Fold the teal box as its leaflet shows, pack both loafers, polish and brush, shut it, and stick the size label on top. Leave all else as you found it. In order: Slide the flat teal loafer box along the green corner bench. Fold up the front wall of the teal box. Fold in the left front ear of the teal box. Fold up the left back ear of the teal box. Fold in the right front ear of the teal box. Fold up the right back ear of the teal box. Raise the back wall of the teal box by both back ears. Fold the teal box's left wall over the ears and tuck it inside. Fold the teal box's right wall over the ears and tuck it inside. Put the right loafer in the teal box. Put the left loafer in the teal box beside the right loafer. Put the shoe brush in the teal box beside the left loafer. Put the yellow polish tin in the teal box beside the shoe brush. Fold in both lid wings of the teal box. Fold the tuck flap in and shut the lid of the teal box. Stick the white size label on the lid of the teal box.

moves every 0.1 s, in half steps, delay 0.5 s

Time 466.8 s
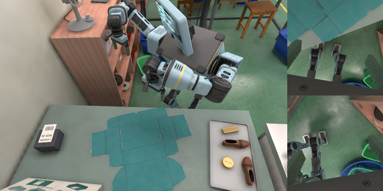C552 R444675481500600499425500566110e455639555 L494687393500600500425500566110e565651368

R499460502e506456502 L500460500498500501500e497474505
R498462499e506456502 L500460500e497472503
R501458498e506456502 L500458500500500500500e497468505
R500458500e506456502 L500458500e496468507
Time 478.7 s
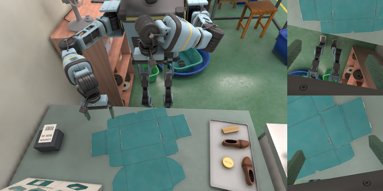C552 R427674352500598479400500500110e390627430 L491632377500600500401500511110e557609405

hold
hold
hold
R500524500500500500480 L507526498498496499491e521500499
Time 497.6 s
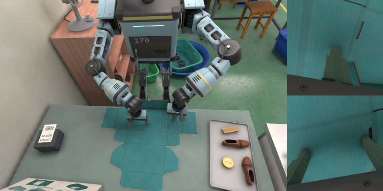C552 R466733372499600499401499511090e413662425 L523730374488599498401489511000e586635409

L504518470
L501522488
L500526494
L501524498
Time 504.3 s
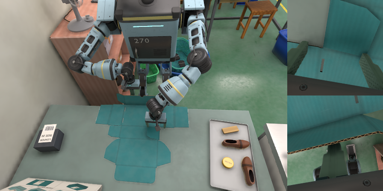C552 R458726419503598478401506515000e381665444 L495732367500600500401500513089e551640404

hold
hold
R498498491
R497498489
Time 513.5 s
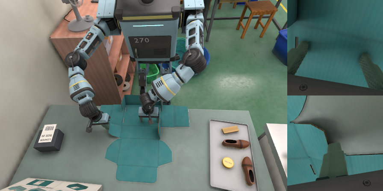C552 R421726365524597497403524510000e383655437 L485734377500600500400500509089e546641405

R564522492e536510480
R551532493
R541534494
R534528494
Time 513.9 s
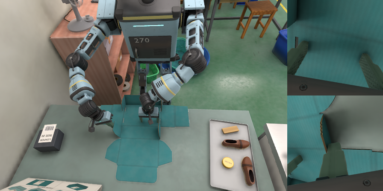C552 R433722364542591496410542508000e384657437 L485734377500600500400500509089e546641405

R528522495
R517512496
hold
R501504498
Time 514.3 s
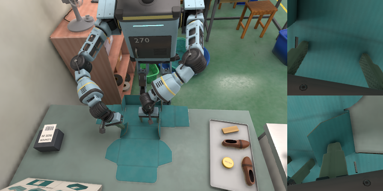C552 R446726363542591496410542508000e392659433 L485734377500600500400500509089e546641405

hold
hold
hold
R500504500
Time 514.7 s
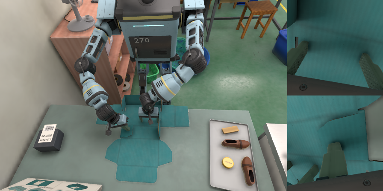C552 R452730362542591496410542508000e397662431 L485734377500600500400500509089e546641405

R500506500
R500506500
hold
hold
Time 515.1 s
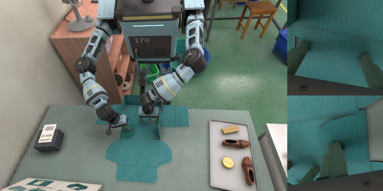C552 R452731362542591496410542508000e397662431 L485734377500600500400500509089e546641405

R485486500501500502500
R470468503502500507500
R467460502500500508500
R470462503500498506500
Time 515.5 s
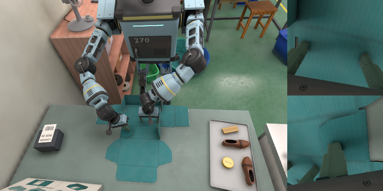C552 R452731362542591495410543508000e396662432 L485734377500600500400500509089e546641405

R482458499
R494450498501500502510 L503522503502502499493
R495446505502500509508e485462494 L503498503
R489444512504500516517 L503466503501502498481
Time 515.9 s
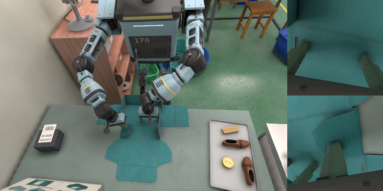C552 R449727363540591496409540508000e394660432 L485734377500600500400500509089e546641405

R484458521504500524500 L504424501
R480478530505500530515 L503398503500500500487e524430496
R479494532507500531500 L516406517e532430498
R478494529507498531506 L532422529504500499490e548438500
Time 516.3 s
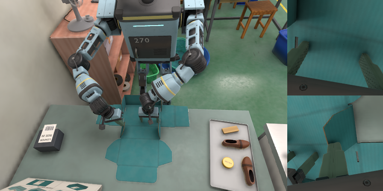C552 R445716364536593496407536508006e389655433 L485734377500600501400500509083e546641405

R483496525506498526500 L553452549508498500500e565456502
R489496518503500519500 L568476563511498499495e575468505
R495498511503500511500 L564488558509498498500
L546494545506498500500
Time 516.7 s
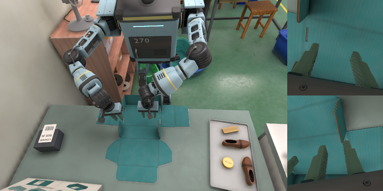C552 R441708369518598499402518509028e387646431 L486717378501600500400501510056e550631404

L523496522
hold
L502504501
hold
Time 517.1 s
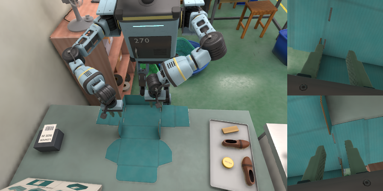C552 R438706374501600503400501509034e388642430 L498707389501600506400501508040e563620404

R500502500
hold
L499502502
R499502502
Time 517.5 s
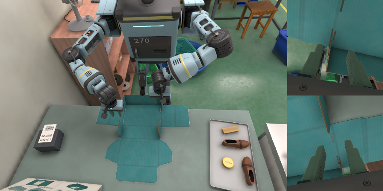C552 R438706374500600504400500509034e388642430 L503707393501600507400501508040e570618405

L498502501
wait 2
R500500500
B504501500
B516502500
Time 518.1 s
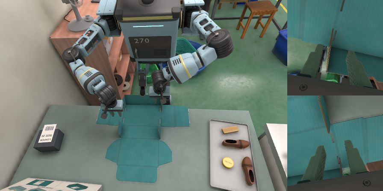C552 R438706374500600504400500508034e388642430 L503707394501600508400501508040e570618405

B529503500
B533503500
B526502500
hold
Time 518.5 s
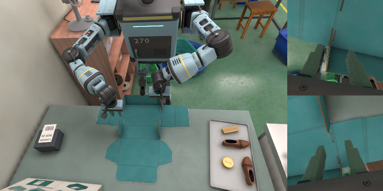C552 R438706374500600504400500508034e388642430 L503707394501600508400501508040e570618405

R501494513498500499500 L501494513
hold
hold
hold
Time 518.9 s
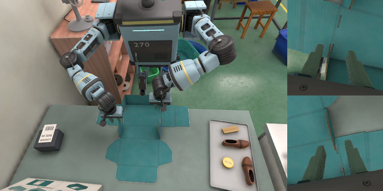C552 R438707361500600504400500509034e388642420 L503707381501600508400501508040e570618395

hold
hold
hold
hold
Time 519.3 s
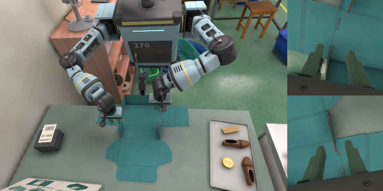C552 R438706362500600503400500508034e388642417 L503706382501600507400501508040e570618392

hold
R502518494502500501500
R503538488504500499497
R504554491506500500500
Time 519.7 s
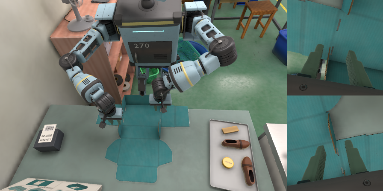C552 R438706361500600503400500509034e388642417 L503707381501600508400501508040e570618392

R503558495504500501497
R502552499
R500540500
R499522502
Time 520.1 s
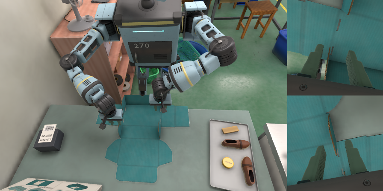C552 R438708361500600504400500509034e388643417 L503707381501600508400501508040e570618392

hold
hold
R500500500500500500470 L500500500
hold
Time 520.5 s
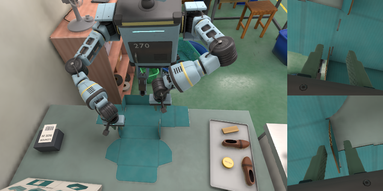C552 R439719359500600507400500509030e393649415 L503707381501600508400501508040e570618392

hold
hold
hold
hold
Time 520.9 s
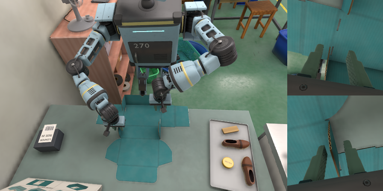C552 R439722360500600507400500509029e393650416 L503707381501600508400501508040e570618392

hold
hold
R501498498
hold
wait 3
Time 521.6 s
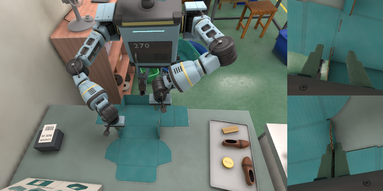C552 R439722360500600507400500509002e393650416 L503707381501600508400501508040e570618392

R501498502
R500496506492500500500
R499492510479500501500 L500500500502500501500
R500490516471500501500e455486523 L501502498508500500500
R501488519467500502500 L500506494517500498496
R503490519466500504500 L501510490525502498500
R503492519466500504500 L501514488532502498500
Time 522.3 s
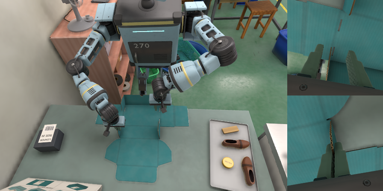C552 R439722360500600507400500509002e393650416 L503707381501600508400501508040e570618392

R501492519465500501500 L501530482533502498500
R501494519463500501500 L498546475532500498497
R501496519462500503500 L498560475530500497500
R501496519464500503500 L498562477525500498495
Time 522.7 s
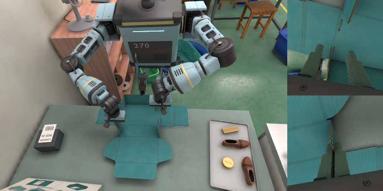C552 R439720362499599487400500509002e385648421 L503707380502599514400501508037e569620392

R501498519464500503500e484518523 L500556494515500500500
R501498519464500503500e486520521 L501542511
R502498517468500502500e491522518 L501522511
R503500513477500500500
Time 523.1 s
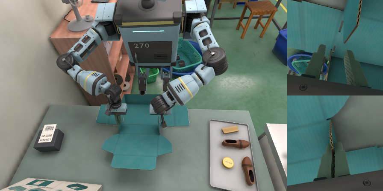C552 R439718366497594465400500509002e377649427 L503712377503594535400500509033e563632391

R500502506487500501500
L501500498
hold
L500500500501500498472
